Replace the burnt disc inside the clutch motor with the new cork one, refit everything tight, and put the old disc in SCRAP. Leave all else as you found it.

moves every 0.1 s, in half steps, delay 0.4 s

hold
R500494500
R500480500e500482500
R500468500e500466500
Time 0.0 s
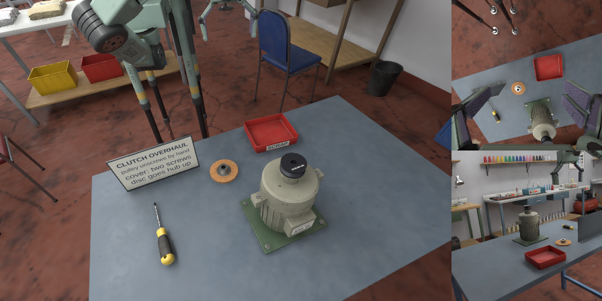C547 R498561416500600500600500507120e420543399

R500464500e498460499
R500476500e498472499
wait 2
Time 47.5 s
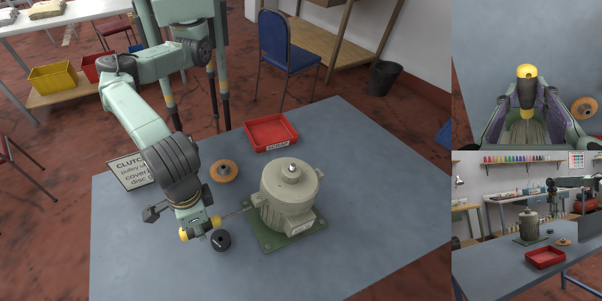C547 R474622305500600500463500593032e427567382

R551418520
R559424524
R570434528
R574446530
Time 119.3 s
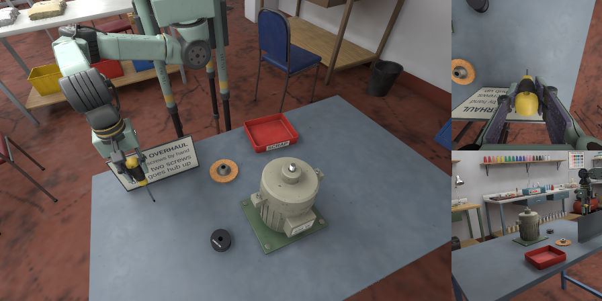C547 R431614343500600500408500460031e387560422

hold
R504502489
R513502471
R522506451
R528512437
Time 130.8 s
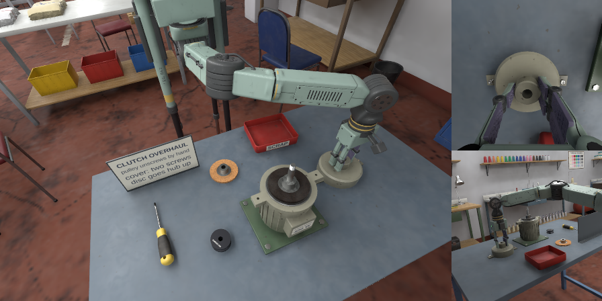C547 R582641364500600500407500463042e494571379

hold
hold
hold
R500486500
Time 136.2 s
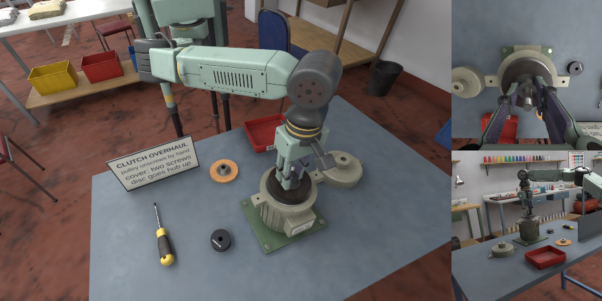C547 R530605328500600500407500463030e456555378

R499448521
R500474541
R502502568
R502522590e444498505
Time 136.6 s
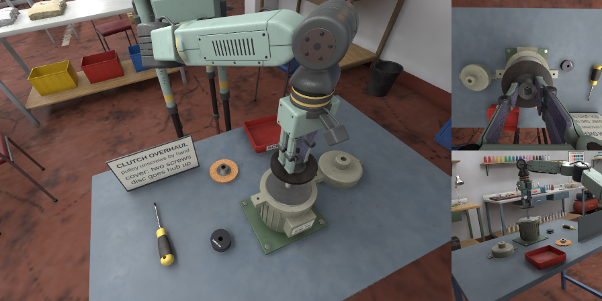C547 R530589328500600500407500463030e460549381

R501538608e439522496
R502546615e445528494
R502554615e455520499
R502560615e463518499
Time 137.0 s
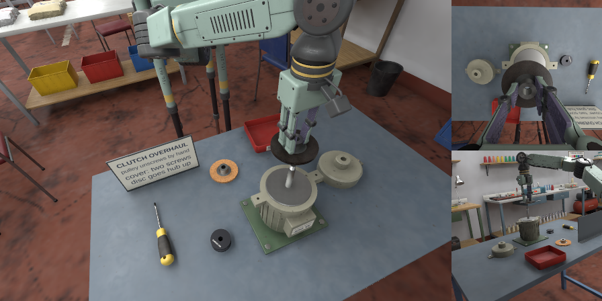C547 R530583336500600499407499463030e457545383

R501564614e474540488
R501566611e483542486
R503568610e491530489
R504570608
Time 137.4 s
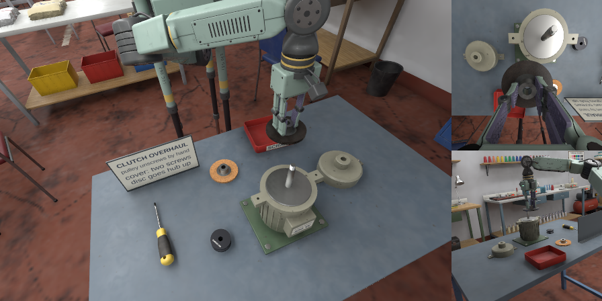C547 R531592358500600499407499463030e446548383

R504570606
R503572604
R501566595
R501558582
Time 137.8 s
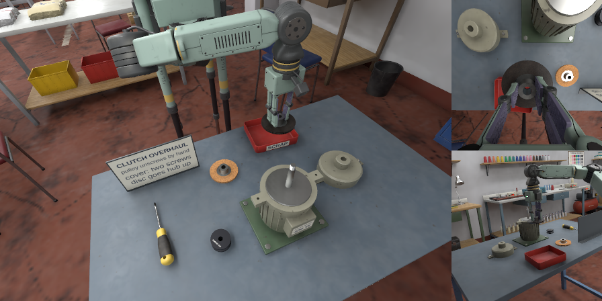C547 R531606381500600499407499463030e442554381

R502540558
R503524534
R500510516
hold
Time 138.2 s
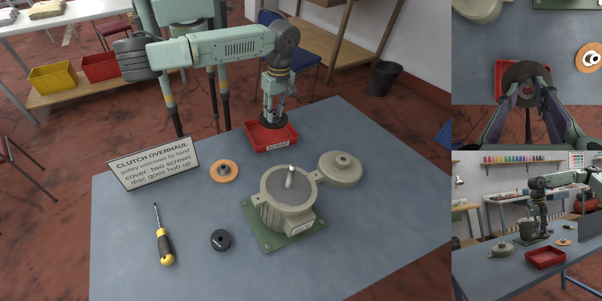C547 R532621403499600499407499463030e445556380

R500498500
hold
R502500499
R500510500
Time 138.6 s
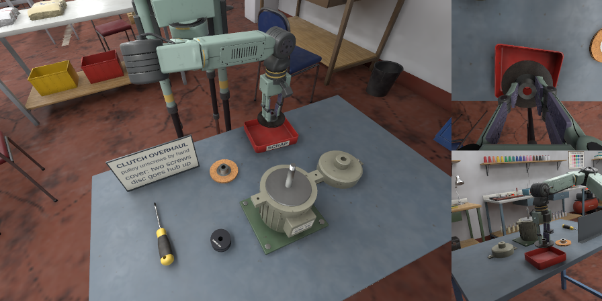C547 R532627411500600500407500463030e448557378

R501526502
R503550503e508528488
R503570503
R501576502
R500566500499500498500
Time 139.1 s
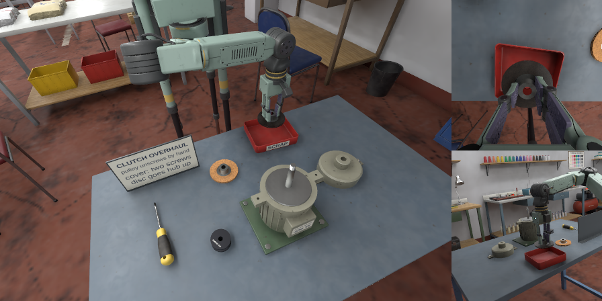C547 R532628411500600500407500463030e449557378

R500546500
R500528500
R500512500
R500502500
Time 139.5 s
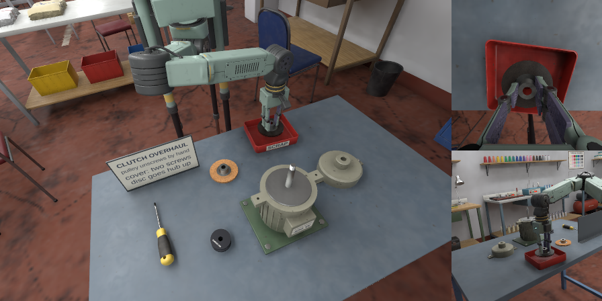C547 R533641412499600500407499463030e451564376

hold
hold
R500500500500500500512
hold
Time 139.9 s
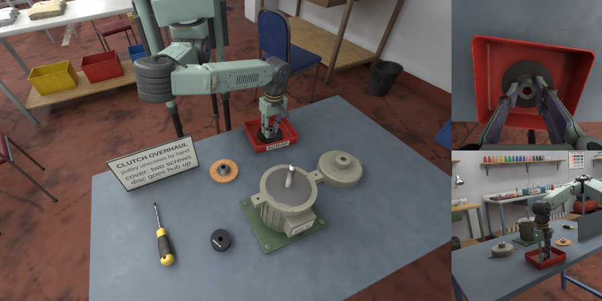C547 R533648412500600500407500463030e452567375

R500498500
hold
hold
hold
hold
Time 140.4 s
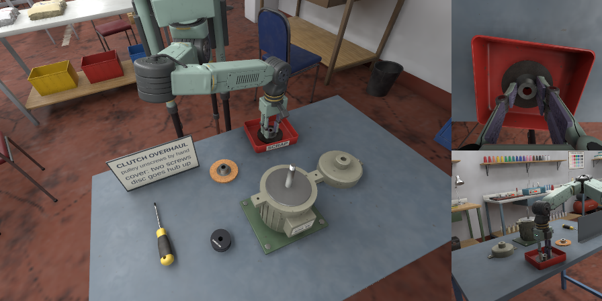C547 R533648412500600500407500463039e452567375

hold
R500486500
R500470500
R499452498
R492444494
R472450476
R449468454501500502503
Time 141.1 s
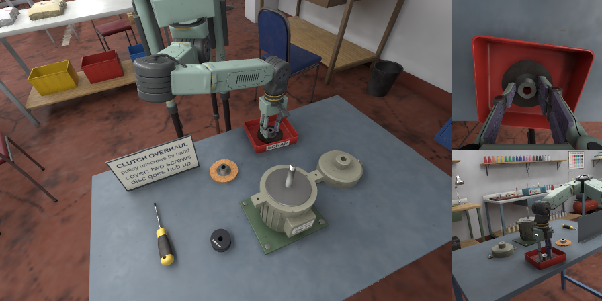C547 R533647412500600500407500463042e452566375

R427488434
R414500418
R407506413500500500500e381524542
R403508412e385526549
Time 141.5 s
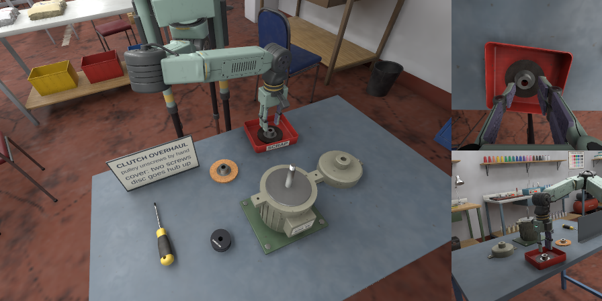C547 R530637410500600499407500463042e447561377

R403508412
R404508413498500501503
R412508419
R427506431
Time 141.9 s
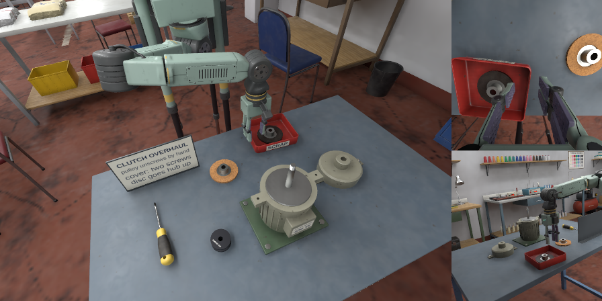C547 R513635394500600500407500463045e424564384

R448504450
R466502468
R484502484
hold
